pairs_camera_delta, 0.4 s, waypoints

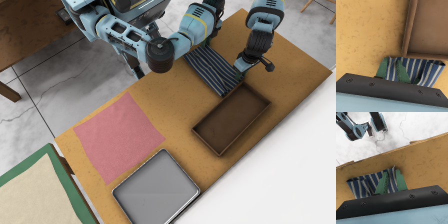R 181 -329 985, 2 42 91, 82 -53 22, 21. L 322 -163 907, 2 41 91, -82 53 -22, 25. Base. Camera 796, -4 -39 -92

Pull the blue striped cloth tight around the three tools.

R: position x=-7 y=+6 z=+1 rotation rx=+0.0 ry=+0.0 rz=+0.0 grip=-16 | L: position x=-6 y=+6 z=+2 rotation rx=+0.5 ry=+0.4 rz=-0.2 grip=-17 | base forward=+0 left=+0 turn_left=+0.0
